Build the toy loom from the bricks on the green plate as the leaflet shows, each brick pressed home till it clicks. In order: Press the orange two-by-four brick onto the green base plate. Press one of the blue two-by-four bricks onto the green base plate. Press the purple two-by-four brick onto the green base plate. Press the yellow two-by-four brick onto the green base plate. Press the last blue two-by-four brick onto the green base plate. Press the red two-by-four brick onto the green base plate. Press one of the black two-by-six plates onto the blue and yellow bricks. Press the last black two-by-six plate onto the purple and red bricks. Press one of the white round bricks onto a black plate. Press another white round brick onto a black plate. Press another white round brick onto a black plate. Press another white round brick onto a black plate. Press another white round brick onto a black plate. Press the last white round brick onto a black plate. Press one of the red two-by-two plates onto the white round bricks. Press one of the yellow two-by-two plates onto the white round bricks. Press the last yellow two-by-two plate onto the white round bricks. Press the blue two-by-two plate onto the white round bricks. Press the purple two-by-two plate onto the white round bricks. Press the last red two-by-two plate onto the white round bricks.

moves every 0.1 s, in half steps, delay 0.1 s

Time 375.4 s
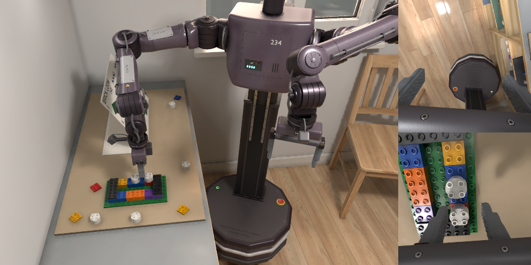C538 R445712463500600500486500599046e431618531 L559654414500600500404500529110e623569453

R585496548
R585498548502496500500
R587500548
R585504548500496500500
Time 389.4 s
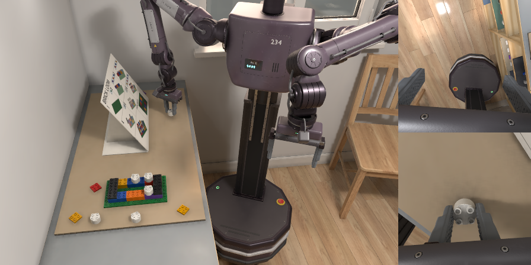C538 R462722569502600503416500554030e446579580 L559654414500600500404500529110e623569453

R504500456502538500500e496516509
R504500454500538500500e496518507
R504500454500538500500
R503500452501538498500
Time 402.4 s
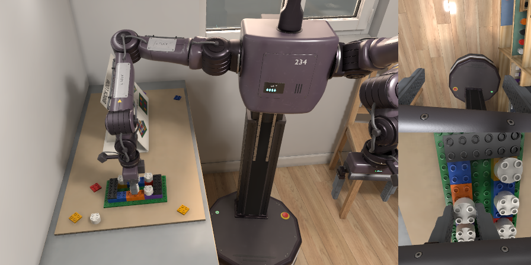C538 R438716444500600500488500599030e435610508 L594654382500600500400500506110e647569434

R503502497
R503508495500498500500
R502510500
R502506501
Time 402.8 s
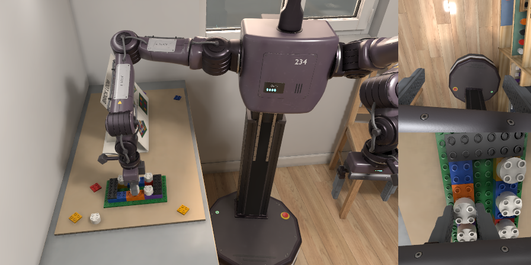C538 R439717443500600500487500599030e435611507 L594654382500600500400500506110e647569434

R502506501
R502506501
hold
R500502502
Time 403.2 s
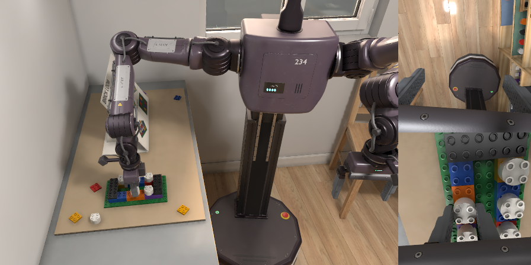C538 R439718443500600500487500599030e435611507 L594654382500600500400500506110e647569434

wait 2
R500508502
R500514502
R500518502
R500520502
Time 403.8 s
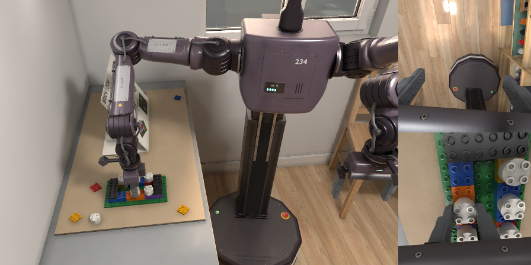C538 R439719443500600500487500599030e435611506 L595654382500600500400500506110e647569434

hold
R500520502
hold
hold
R500510502
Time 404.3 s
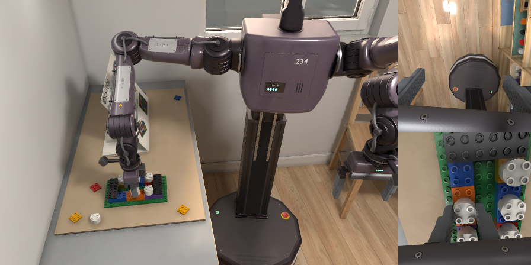C538 R439719443500600500488500599030e435611506 L595654382500600500400500506110e646569434

R500500502500500500516
R500498502
hold
hold
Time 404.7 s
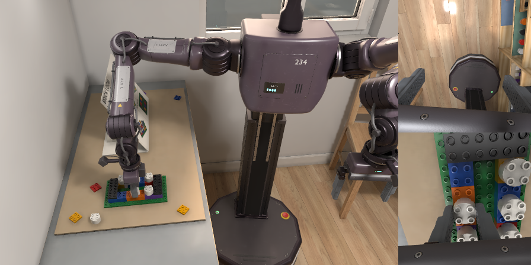C538 R439719443500600500487500599030e435611506 L594654381500600500400500506110e646569434

hold
hold
hold
hold
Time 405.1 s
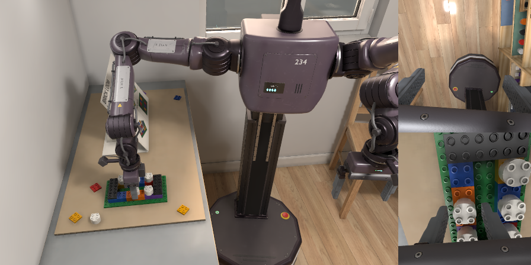C538 R438719443500600500487500599046e435611506 L594654382500600500400500506110e647569434

R502476501
R500458498e499502513
R479460482500498500500
R456474463
